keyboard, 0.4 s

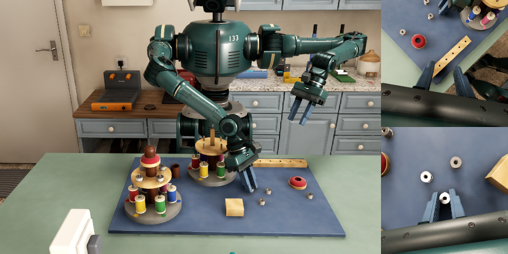R 187 616 879, 31 91 -28, -67 0 -74, 20. L 360 454 1041, -39 88 -26, -55 0 84, 38. Base. Camera 643, 0 42 91, 100 1 0

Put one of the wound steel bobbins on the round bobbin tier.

R> r13 x20
